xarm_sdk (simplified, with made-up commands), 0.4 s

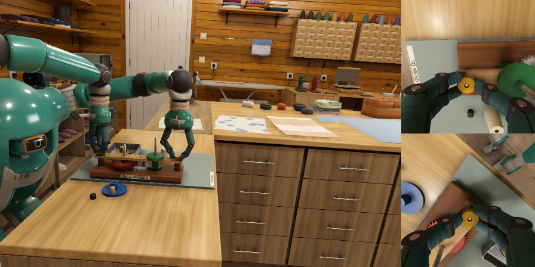R 400 43 967, 0 -1 -100, -87 48 0, 14, tips 0 -16 145, 12 15 146, -12 16 146. L 631 130 967, 0 0 -100, -96 -27 0, 14, tips 0 16 145, 12 -15 146, -12 -15 146. Base. Camera 998 -664 1298, -33 90 -28, 93 36 6
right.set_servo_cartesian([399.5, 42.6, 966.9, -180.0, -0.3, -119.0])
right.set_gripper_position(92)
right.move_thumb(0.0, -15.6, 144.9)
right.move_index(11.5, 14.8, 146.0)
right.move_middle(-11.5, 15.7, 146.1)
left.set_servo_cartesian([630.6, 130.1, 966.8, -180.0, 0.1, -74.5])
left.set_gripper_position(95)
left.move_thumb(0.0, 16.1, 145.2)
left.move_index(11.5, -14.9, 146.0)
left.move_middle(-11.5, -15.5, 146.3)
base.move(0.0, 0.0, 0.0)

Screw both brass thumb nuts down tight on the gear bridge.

right.set_servo_cartesian([398.1, 42.1, 967.0, -180.0, -0.2, -153.0])
right.set_gripper_position(2)
right.move_thumb(0.0, -1.2, 138.7)
right.move_index(11.5, 4.9, 142.3)
right.move_middle(-11.5, 6.1, 142.7)
left.set_servo_cartesian([630.3, 131.7, 966.7, -180.0, 0.1, -108.7])
left.set_gripper_position(0)
left.move_thumb(0.0, 5.6, 141.2)
left.move_index(11.5, -8.0, 144.0)
left.move_middle(-11.5, -7.5, 143.4)
base.move(0.1, -0.2, 0.0)
